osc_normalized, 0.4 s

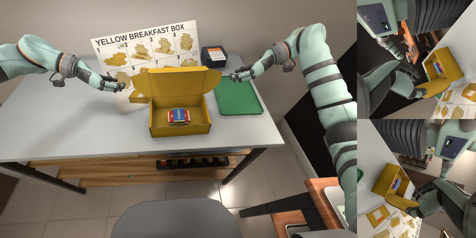R 530 -234 1067, 51 63 -59, -78 63 0, 28, tips 13 19 105, 18 60 105, 3 60 105. L 508 165 1066, 52 -61 -59, 76 65 -1, 28, tips 13 -19 105, 18 -60 105, 3 -60 105. Base. Camera 113 -5 1403, 58 -4 -81, -7 -100 1

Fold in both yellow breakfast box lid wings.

[-0.001, -0.001, 0.001, 0.000, 0.000, 0.000, 0.31, 0.000, 0.000, 0.000, 0.000, 0.000, 0.000, 0.000, 0.000, 0.000, 0.065, -0.010, 0.000, 0.000, -0.005, 0.004, 0.32, 0.000, 0.000, 0.000, 0.000, 0.000, 0.000, 0.000, 0.000, 0.000, 0.000, 0.000, 0.000]
